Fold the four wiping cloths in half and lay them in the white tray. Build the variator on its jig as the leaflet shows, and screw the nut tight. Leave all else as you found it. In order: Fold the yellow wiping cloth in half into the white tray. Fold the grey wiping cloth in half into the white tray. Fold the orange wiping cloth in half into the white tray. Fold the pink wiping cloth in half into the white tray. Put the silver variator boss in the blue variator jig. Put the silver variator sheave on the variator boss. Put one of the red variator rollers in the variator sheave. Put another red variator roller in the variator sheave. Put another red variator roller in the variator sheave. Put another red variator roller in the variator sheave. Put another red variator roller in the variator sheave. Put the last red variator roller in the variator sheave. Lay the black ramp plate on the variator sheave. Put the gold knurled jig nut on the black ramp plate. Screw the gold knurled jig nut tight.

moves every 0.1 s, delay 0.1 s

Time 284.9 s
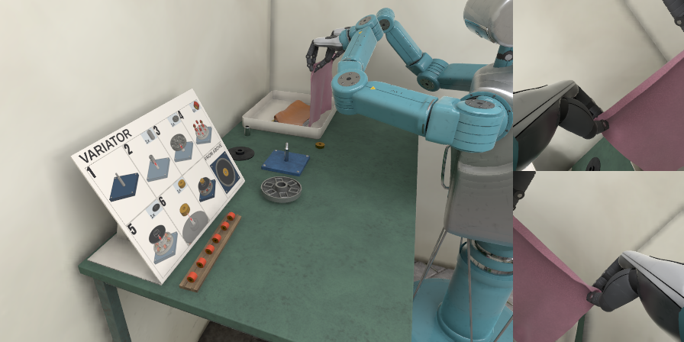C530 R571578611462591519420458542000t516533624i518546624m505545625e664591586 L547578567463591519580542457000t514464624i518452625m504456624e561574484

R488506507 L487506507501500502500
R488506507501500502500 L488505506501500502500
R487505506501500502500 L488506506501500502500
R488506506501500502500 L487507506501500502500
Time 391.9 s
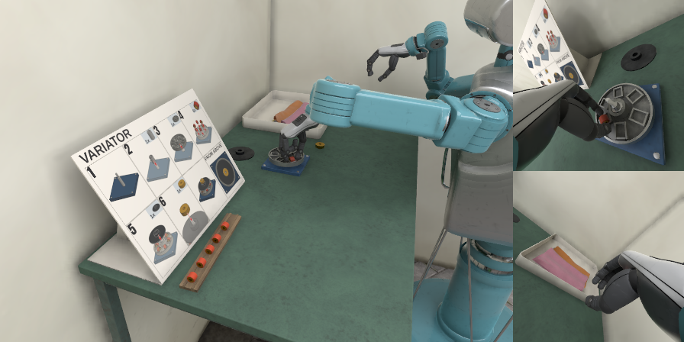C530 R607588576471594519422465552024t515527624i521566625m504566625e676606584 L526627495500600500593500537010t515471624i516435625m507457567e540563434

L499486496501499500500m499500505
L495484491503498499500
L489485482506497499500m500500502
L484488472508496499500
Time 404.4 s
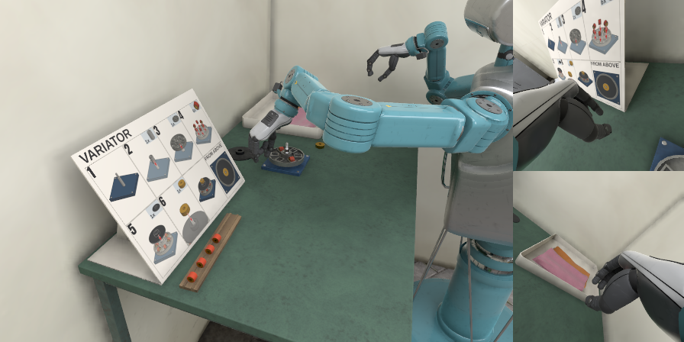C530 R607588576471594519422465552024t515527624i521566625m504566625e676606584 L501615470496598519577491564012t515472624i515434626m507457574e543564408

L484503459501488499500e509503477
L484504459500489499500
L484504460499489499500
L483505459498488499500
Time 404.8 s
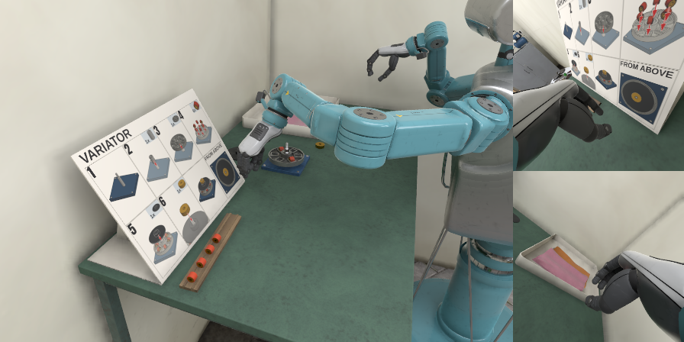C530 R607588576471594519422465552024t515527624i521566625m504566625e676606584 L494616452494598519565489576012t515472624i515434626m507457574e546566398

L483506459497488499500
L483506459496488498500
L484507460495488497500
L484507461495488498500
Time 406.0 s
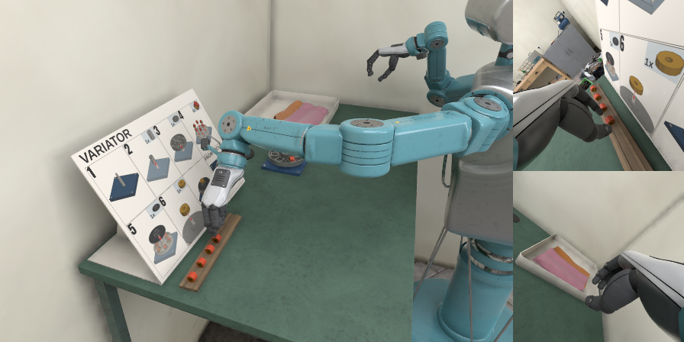C530 R607588576471594519422465552024t515527624i521566625m504566625e676606584 L476627410500600500532500595012t515472624i515434626m507457574e547570396

L500512499500500500500
L500509500
L500506500
hold
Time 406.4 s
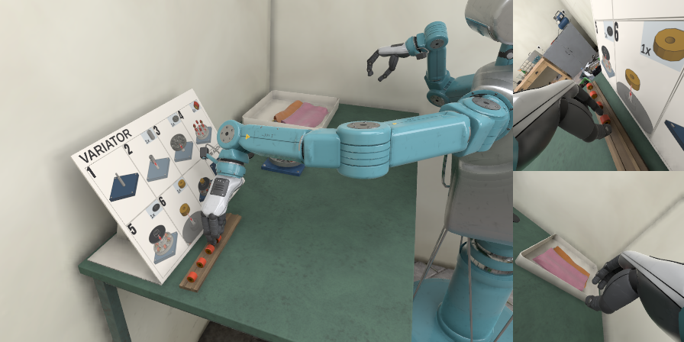C530 R607588576471594519422465552024t515527624i521566625m504566625e676606584 L476632410500600500532500595012t515472624i515434626m507457574e546572397

hold
Li500501500
Lt500495500i500506500
hold
Li501506500
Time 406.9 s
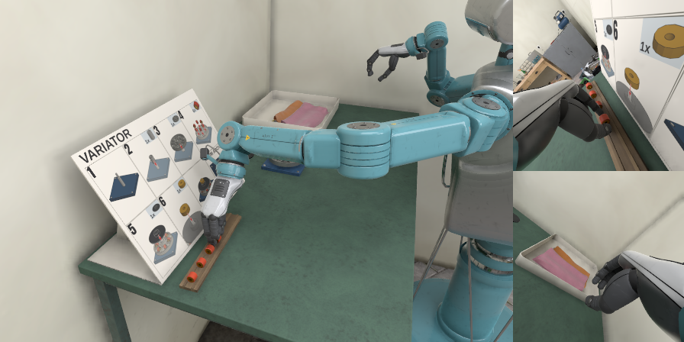C530 R607588576471594519422465552024t515527624i521566625m504566625e676606584 L476632410500600500532500595008t515470624i515437626m507457574e546572397

Lt500496500i501507500
Lt500496500i501506500
Lt500499500i500503499
Lt500495498i501506497m500500499
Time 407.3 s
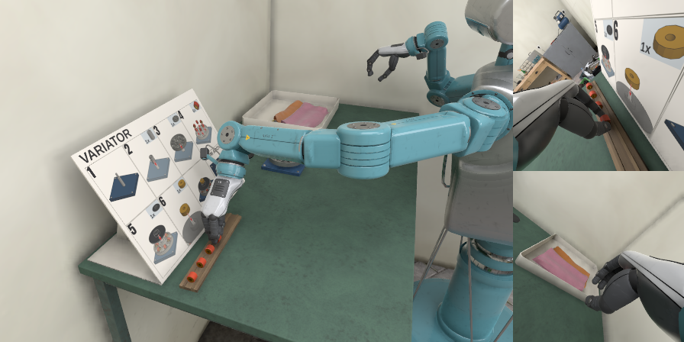C530 R607588576471594519422465552024t515527624i521566625m504566625e676606584 L476632410500600500532500595003t515467625i516442627m507456574e546572397

Lt501491497i502510496m500500497
Lt501489496
Lt501489497i501510497m500500497
L500497500m500500497
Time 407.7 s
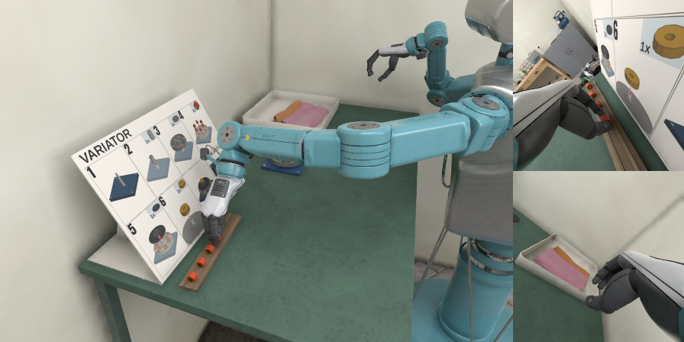C530 R607588576471594519422465552024t515527624i521566625m504566625e676606584 L476632410500600500532500595002t515467624i517442626m507456571e546572397

L500492500i501511496m500500497
L501486503501501501500m500500497
L504484508502504502500
L507484514503508502500m500500497
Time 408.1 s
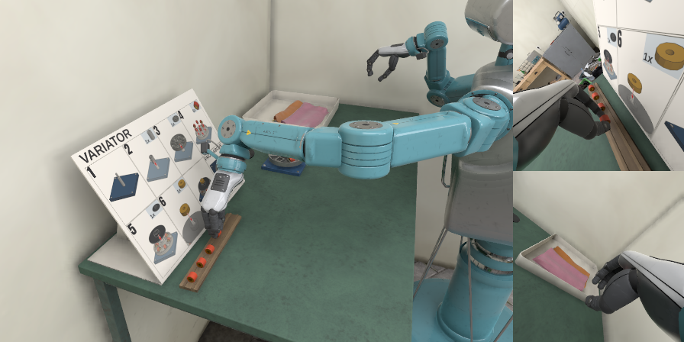C530 R607588576471594519422465552024t515527624i521566625m504566625e676606584 L476628411499600501533500594002t515467624i516443625m507456568e547571396

L510485520504512503500
L511488523505514503500
L511492523505514502500m500500497
L510494523504515501500
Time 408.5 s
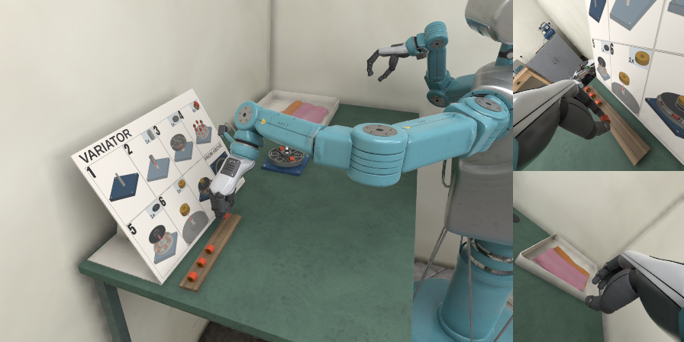C530 R607588576471594519422465552024t515527624i521566625m504566625e676606584 L481622419496600507549496587002t515467624i516443625m507456566e550571390

L510495523504516501500
L510495522504516501500m500499499
L510495522504517500500
L510496522504517500500
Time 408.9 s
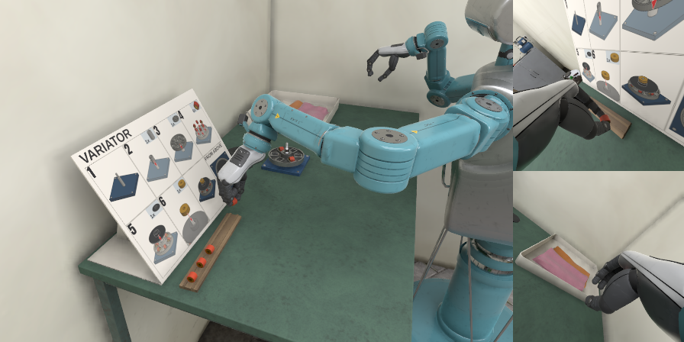C530 R607588576471594519422465552024t515527624i521566625m504566625e676606584 L485620429496599513568493573002t515467624i516443625m507456563e553571386

L510497523504518500500
L510497524503518500500
L510498524503518500500
L510498524502517500500
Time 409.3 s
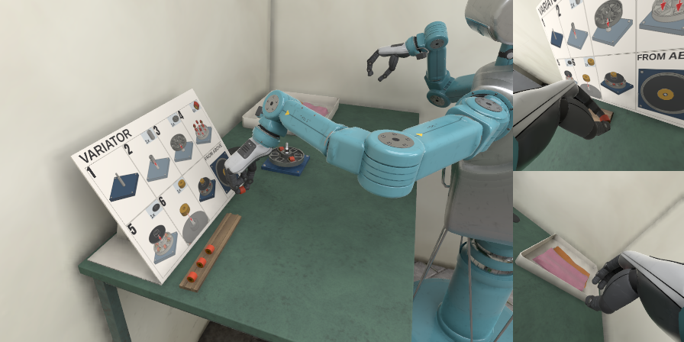C530 R607588576471594519422465552024t515527624i521566625m504566625e676606584 L490618440501598519585490552003t515467624i516443625m507455563e554572384

L511499524502517500500
L511499525501517501500
L511500526501517502500
L511500527500518502500
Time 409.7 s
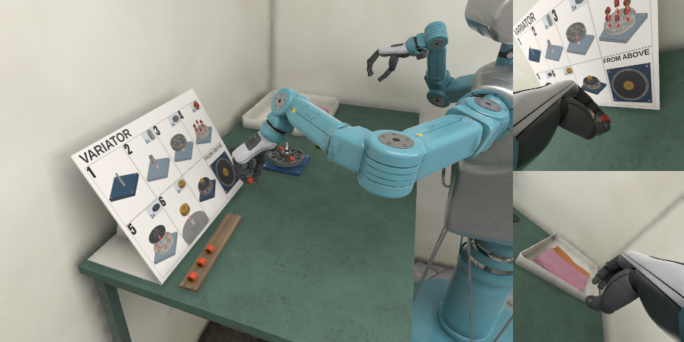C530 R607588576471594519422465552024t515527624i521566625m504566625e676606584 L495618450504598520595490528003t515467624i516443625m507455563e554572384

L512500527498518502500
L512500528497518503500e493495508
L512500529496518503500e492493510
L513500529495519503500e492493512
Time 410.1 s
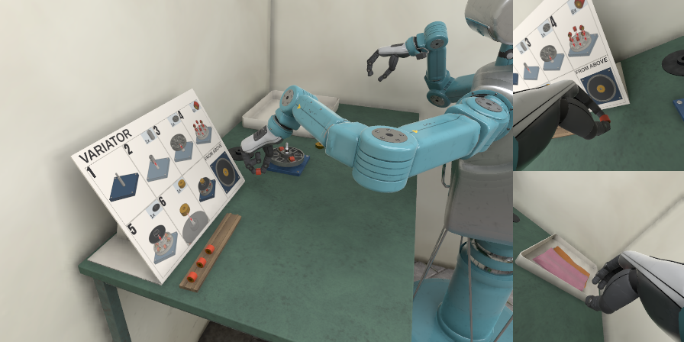C530 R607588576471594519422465552024t515527624i521566625m504566625e676606584 L500618462505599515600494502003t515467624i516443625m507455563e552571387

L513500529495519503500
L513500529495518503500
L512500528496517503500
L512500528496516503500
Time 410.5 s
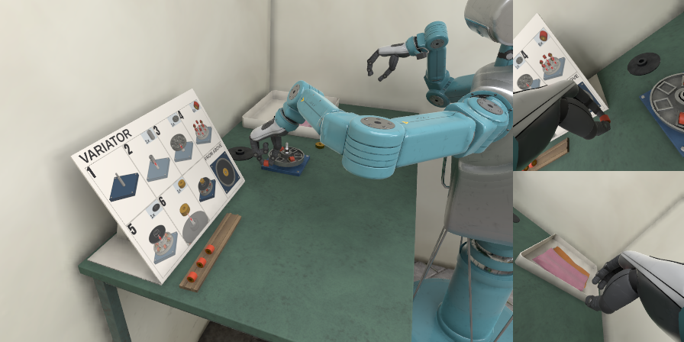C530 R607588576471594519422465552024t515527624i521566625m504566625e676606584 L506618474504600506597498475003t515467624i516443625m507455563e549568393

L512501527496515503500
L512501526497514502500
L511501525499513501500
L511501524500512501500e495494513
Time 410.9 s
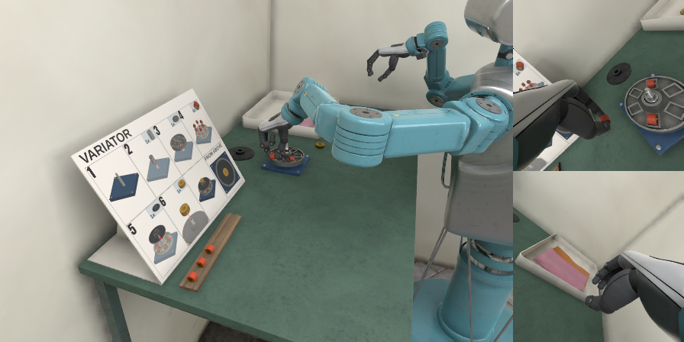C530 R607588576471594519422465552024t515527624i521566625m504566625e676606584 L511618485500600500589500455003t515467624i516443625m507455563e545567400

L511503524500512500500
L510505522500510500500
L508508518500508500500
L505509512500505500500
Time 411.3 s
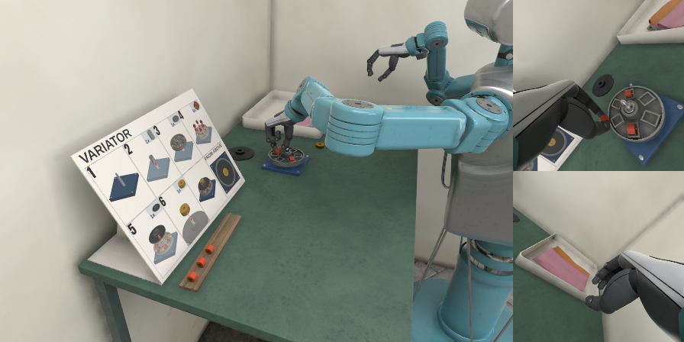C530 R607588576471594519422465552024t515527624i521566625m504566625e676606584 L516620494500600500581500441003t515467624i516443625m507455563e543565406

L502511505
L501509501
L500504500
hold
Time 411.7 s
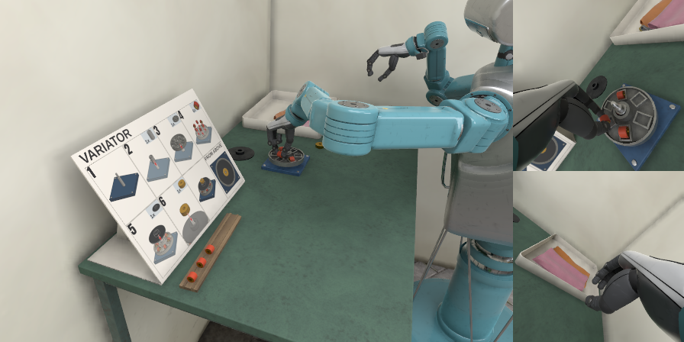C530 R607588576471594519422465552024t515527624i521566625m504566625e676606584 L516624497500600500579500439003t515467624i516443625m507455563e542566409

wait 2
L499502499
L499503499
L499503499
L500503500
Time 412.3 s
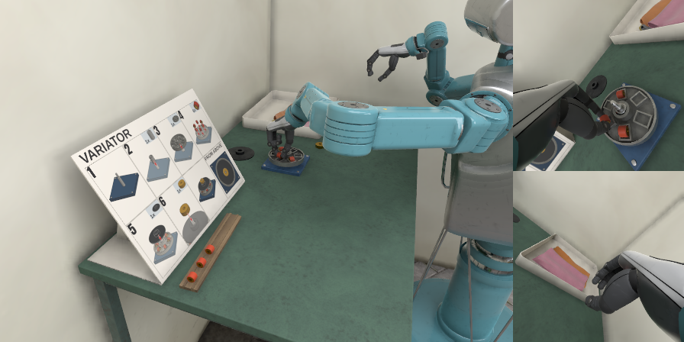C530 R607588576471594519422465552024t515527624i521566625m504566625e676606584 L516625497500600500579500439003t515467624i516443625m507455563e542566409

L500503500
L500503500
L500503500
L500504500
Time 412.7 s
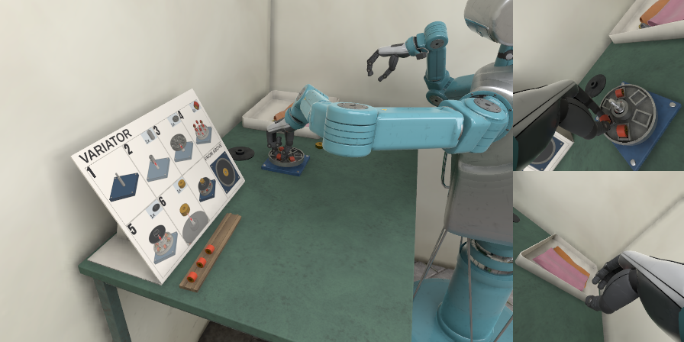C530 R607588576471594519422465552024t515527624i521566625m504566625e676606584 L516626496500600500579500439003t515467624i516443625m507455563e542567409

L500504500
L500503500
L500500500
Lt502489497i502509497
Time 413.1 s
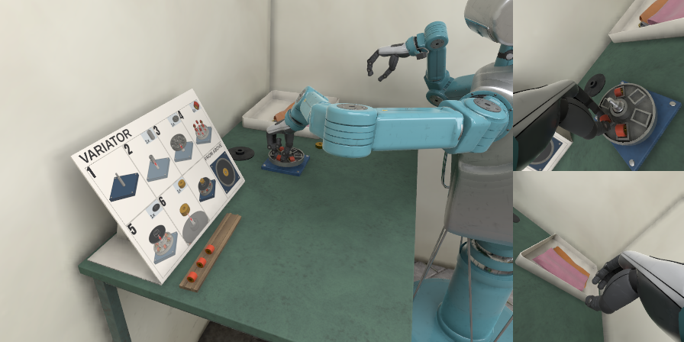C530 R607588576471594519422465552024t515527624i521566625m504566625e676606584 L516627497500600500579500439003t515467624i516443625m507455563e542567409

hold
hold
hold
hold
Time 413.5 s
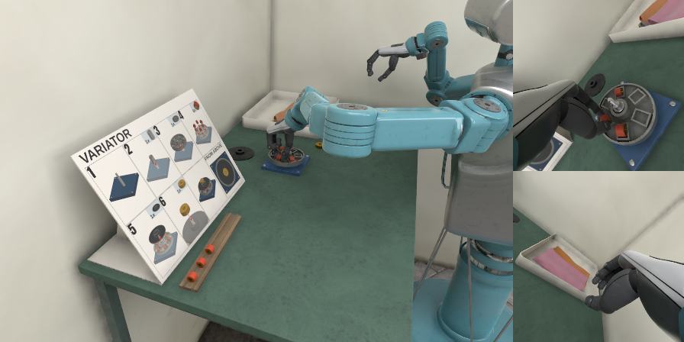C530 R607588576471594519422465552024t515527624i521566625m504566625e676606584 L516627496500600500579500439003t516467624i517443626m507455563e542567409

Li501509497
Lt500495499i500504499
Lt500501500i500499500
hold
Lt500502500i500499500
Lt500502500i500498500
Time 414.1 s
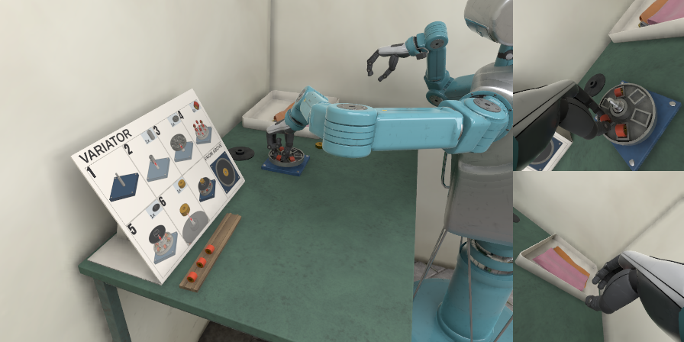C530 R607588576471594519422465552024t515527624i521566625m504566625e676606584 L516627497500600500579500439005t516468624i516441626m507455563e542567409

Lt500503500i500497500
Lt500504500i499493500m500499503
Lt500502500i499495500m500500505
Lm500503506
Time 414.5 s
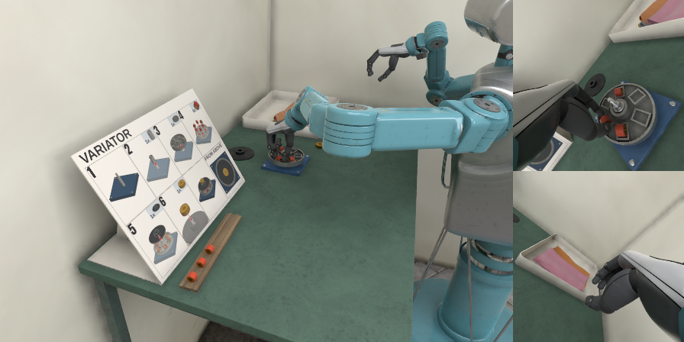C530 R607588576471594519422465552024t515527624i521566625m504566625e676606584 L516627496500600500579500439010t515471625i516438626m507455563e542567409

Lm499502506
L500497500m499500504
L500492500m500499504
L498488496500499500500m500500502
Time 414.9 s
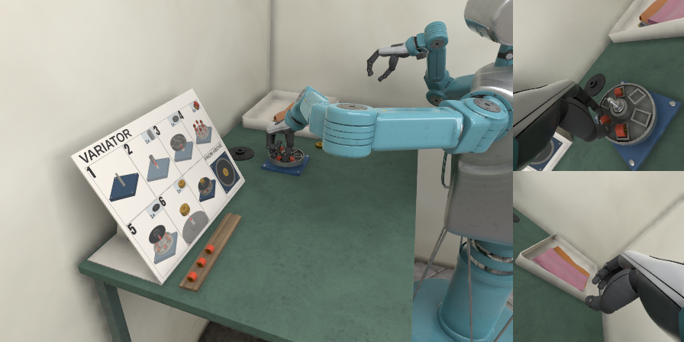C530 R607588576471594519422465552024t515527624i521566625m504566625e676606584 L516627497500600500579500439011t515472624i516434626m506457571e542567409

L496485490500497500500m500500502
L493485482500495500500m500500502
L489488475500492500500
L487492472500490500500
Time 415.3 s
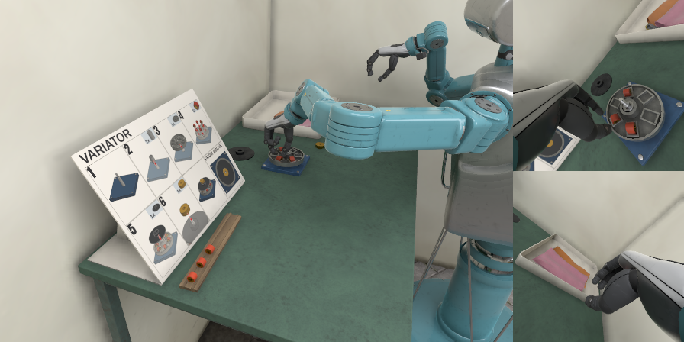C530 R607588576471594519422465552024t515527624i521566625m504566625e676606584 L514621492500600500581500442011t515472624i516434626m506457573e543566405

L488496472501488499500
L488499473501487499500
L488500473502487498500
L488500473503486498500
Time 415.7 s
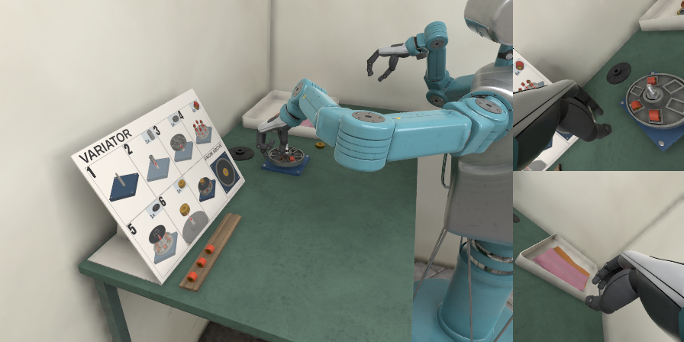C530 R607588576471594519422465552024t515527624i521566625m504566625e676606584 L509619481501600501590500457011t515472624i516434626m506456574e547568397

L488500472503484498500
L488500472503483497500
L488500472504483497500
L488500472505483497500
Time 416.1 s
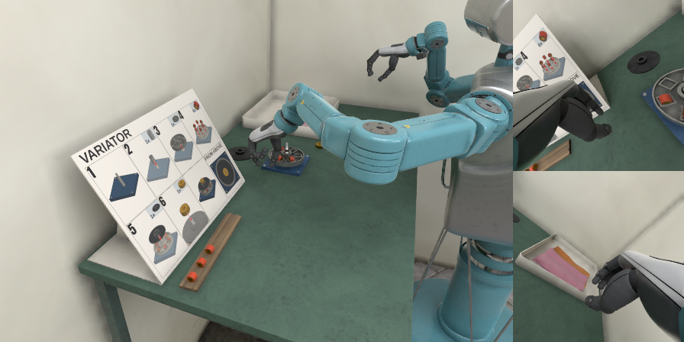C530 R607588576471594519422465552024t515527624i521566625m504566625e676606584 L504619469504600507598498478011t515472624i516434626m506456574e550570391

L488500472505482497500
L488500472504482497500
L488500472504482497500
L488500472503482498500
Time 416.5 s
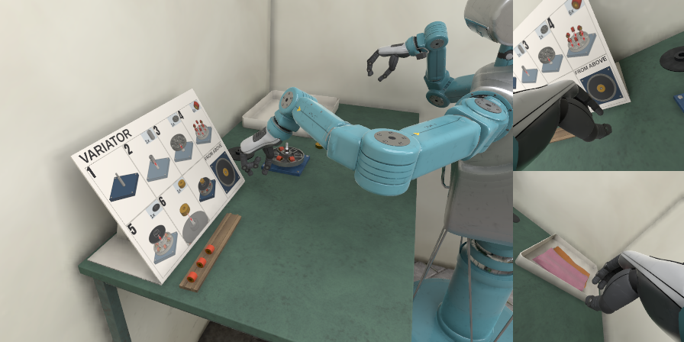C530 R607588576471594519422465552024t515527624i521566625m504566625e676606584 L498619457506599515600494504011t515472624i516434626m506456574e554572385

L489500473502482498500
L489501473501483498500
L489501473501483498500
L489500473500483499500
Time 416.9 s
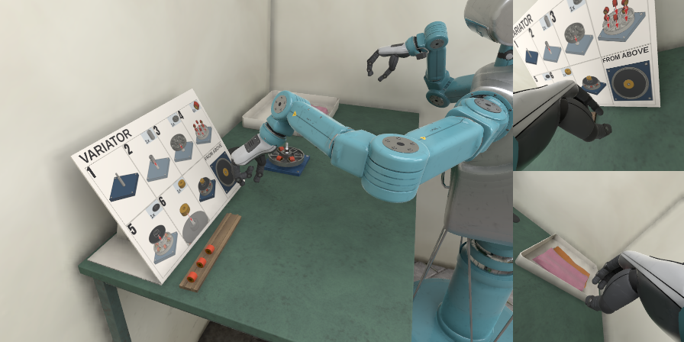C530 R607588576471594519422465552024t515527624i521566625m504566625e676606584 L493619446504598520595490529011t515472624i516434626m506456574e556573382

L489500473498482499500
L488501473497481499500
L488502473497481499500
L488502473497481499500
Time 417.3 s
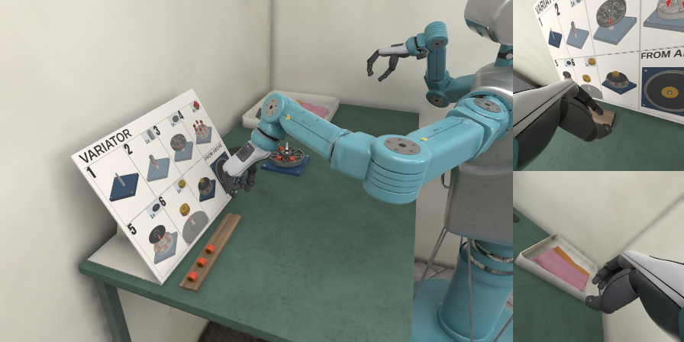C530 R607588576471594519422465552024t515527624i521566625m504566625e676606584 L488619434501598520583489554011t515472624i516434626m506456574e556573382

L489502473496481499500
L489503474496481499500
L489504475496482499500e493495508
L489504475496483499500e493494508
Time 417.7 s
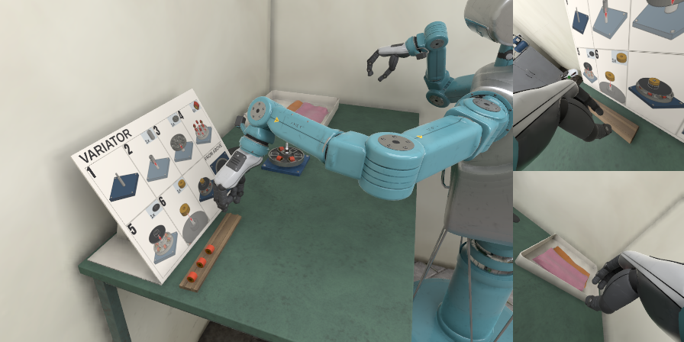C530 R607588576471594519422465552024t515527624i521566625m504566625e676606584 L483620422498599515565490576011t515472624i516434626m506456574e554573384

L489503476495484499500
L490505477495486499500
L490506478496488499500
L491506479496490499500
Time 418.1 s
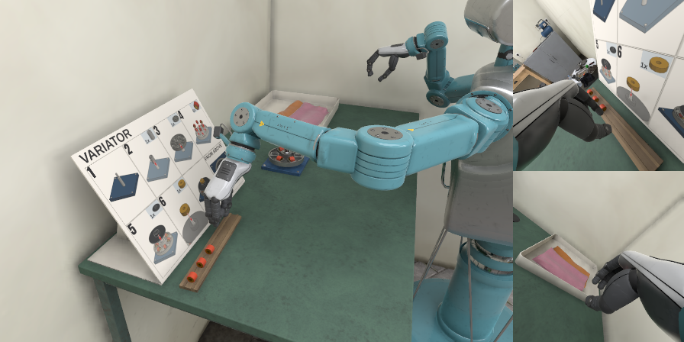C530 R607588576471594519422465552024t515527624i521566625m504566625e676606584 L478622412497600508545495589011t515472624i516434626m506456574e551571389

L491507480496492498500
L492510483496495498500
L493513487497496498500
L496514492
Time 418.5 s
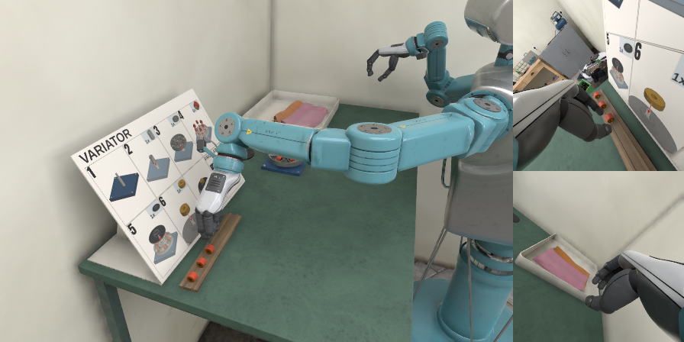C530 R607588576471594519422465552024t515527624i521566625m504566625e676606584 L474625403499600502534498594011t515472624i516434626m506456574e549571393

L498513496499499500500
L500511499
L500509500
L500506500
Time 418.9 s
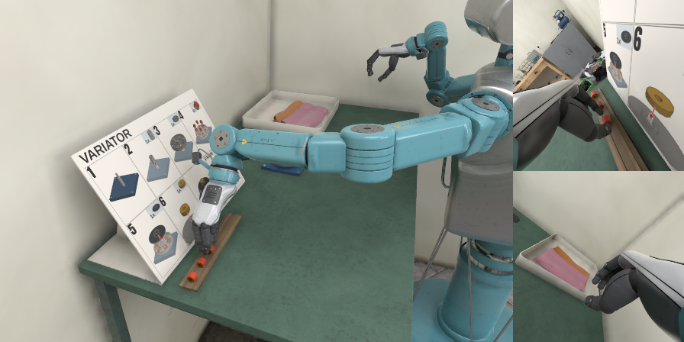C530 R607588576471594519422465552024t515527624i521566625m504566625e676606584 L473631401500600500532500595011t515472624i516434626m506456574e547572395

hold
hold
Lt500499500i500502500
Lt500495500i500506500
Li500506500
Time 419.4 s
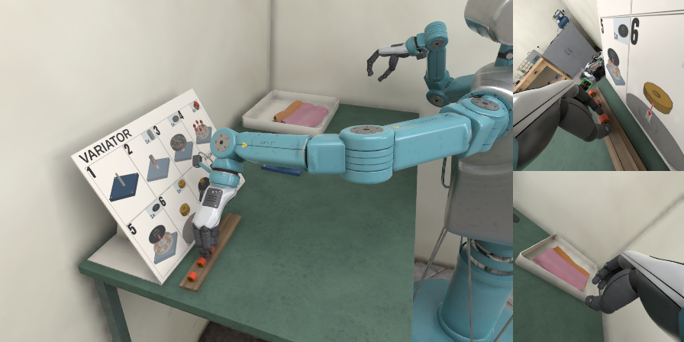C530 R607588576471594519422465552024t515527624i521566625m504566625e676606584 L473632401500600500532500595011t515472624i516435626m506456574e547573395

Lt499495500i500507500
Lt500495500i501507500
Lt500497500i500502500
Lt501496499i501505498m500500499
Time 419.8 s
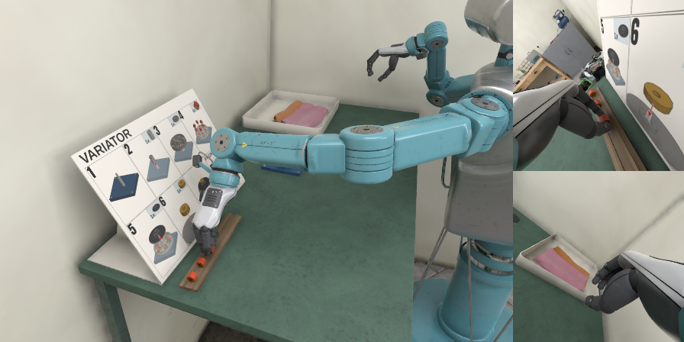C530 R607588576471594519422465552024t515527624i521566625m504566625e676606584 L473632401500600500532500595003t515467625i516441626m506456574e547573395

Lt501492497i502509496m500500497
Lt501489496i502512495
Lm500500497
Lm500500497
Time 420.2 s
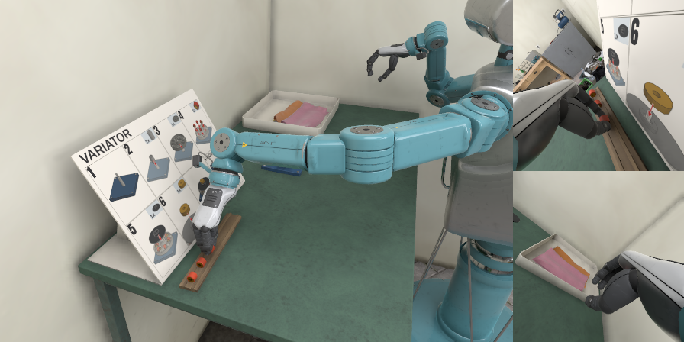C530 R607588576471594519422465552024t515527624i521566625m504566625e676606584 L473632401500600500532500595002t515467624i516442625m506456572e547573395

L500496500m500500497
L500491500i502511497m500500497
L501487503500501500500
L504486507501503501500t501489497m500500497
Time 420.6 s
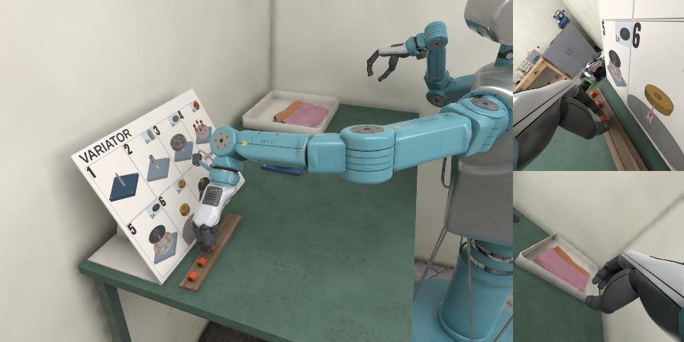C530 R607588576471594519422465552024t515527624i521566625m504566625e676606584 L473630401500600500532500595002t515466624i516442625m506456569e548572395

L508485515503507502500
L511486523504510503500
L513487526504512503500m500500497
L513489526504513502500
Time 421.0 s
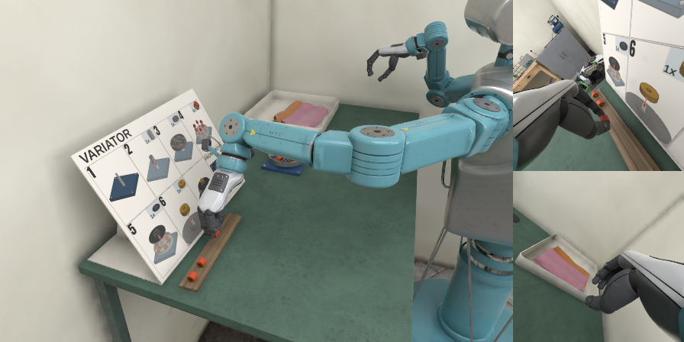C530 R607588576471594519422465552024t515527624i521566625m504566625e676606584 L476624407497600504540498592002t515466624i516442626m507456566e550572390

L513491526504514501500
L513491528504515501500m500499498
L514491528504516500500
L514491529504517500500
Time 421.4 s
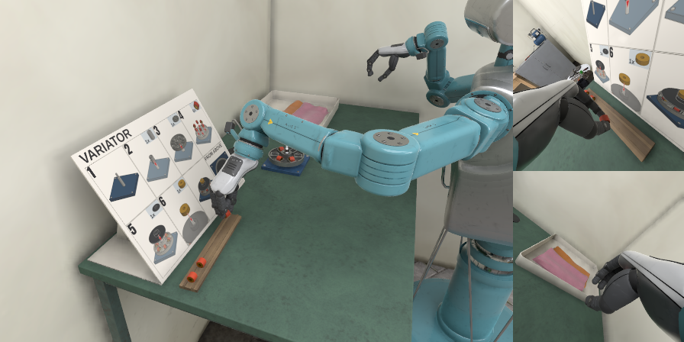C530 R607588576471594519422465552024t515527624i521566625m504566625e676606584 L482620419496599510558494581002t515466624i516442626m507456563e553572385

L514493530504517500500
L514493530504518500500
L514494530503518500500
L515494531503518500500
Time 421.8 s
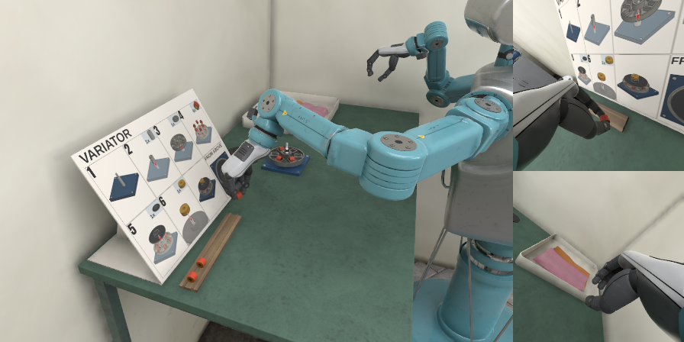C530 R607588576471594519422465552024t515527624i521566625m504566625e676606584 L488616432499599516577491563002t515466624i516442626m507455562e555572383

L515495532503518500500
L515496532503518500500
L515497533502518501500
Re499500500 L515497533501518501500e496494505
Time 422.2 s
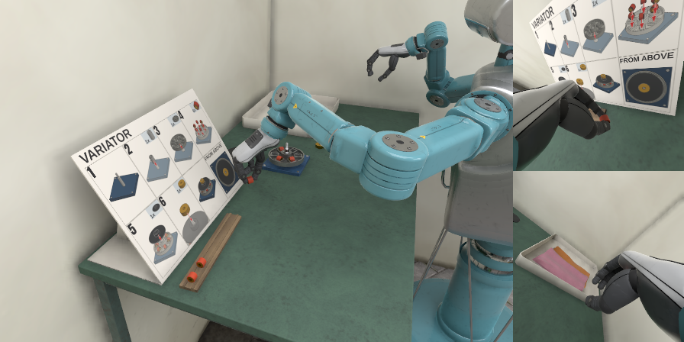C530 R607588576471594519422465552024t515527624i521566625m504566625e676606584 L495614445503598520591489540002t515466624i516442626m507455562e555572383

L515498534500518501500
L516497535499518502500
L517499536497518503500
L517498537496519503500t502489497
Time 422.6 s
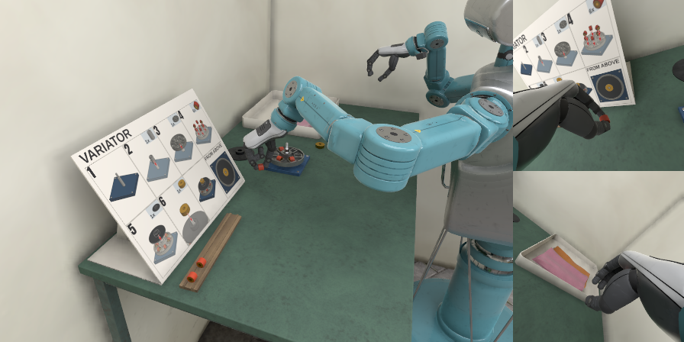C530 R607588576471594519422465552024t515527624i521566625m504566625e676606584 L502613460506598518599491514002t515466624i516442626m507455562e553570387

L518498538496519503500
L518498538496519503500
L518498538495519503500
L517499538495518503500e489488525
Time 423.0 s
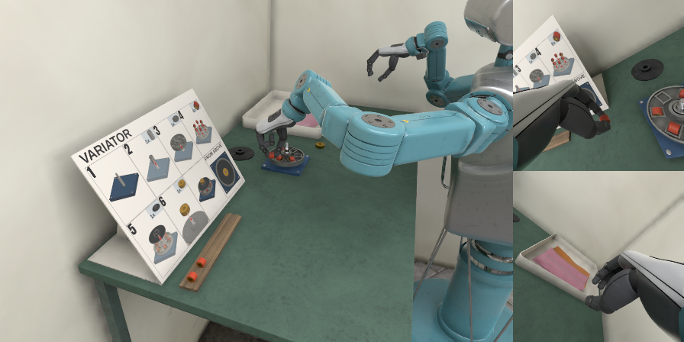C530 R607588576471594519422465552024t515527624i521566625m504566625e676606584 L510612475505599510599496487002t516466624i516442626m507455562e548567395

L517499536496517503500
L516499534497516503500
L515500532497514502500
L514499530498512502500
